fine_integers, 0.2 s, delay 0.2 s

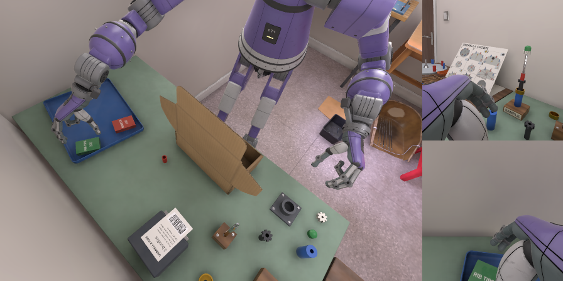R 592 -400 76, 23 25 -94, 75 -67 0, 86, tips 15 -3 125, 24 97 126, 6 97 126, -10 40 66. L 379 320 174, 58 -41 -71, -74 -63 -24, 54, tips 15 -12 124, 24 -81 125, 7 -81 126, -10 -40 66. Base. Camera 754 92 686, -51 -16 -85, -46 88 11
59228,-40019,7614,-27036,-12098,-4735,8577,1485,-341,12460,2378,9731,12558,596,9742,12567,-999,3997,6567,37919,32019,17385,24935,-12981,11561,5394,1487,-1236,12409,2428,-8119,12521,660,-8142,12562,-977,-4003,6559,0,0,0

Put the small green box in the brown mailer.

59093,-40080,3204,-27127,-11936,-4750,8633,1491,-414,12457,2375,9742,12556,593,9754,12567,-1003,4048,6496,37916,32019,17381,24935,-12982,11559,5386,1474,-1248,12409,2425,-8121,12519,656,-8203,12555,-977,-4019,6528,-7,4,0
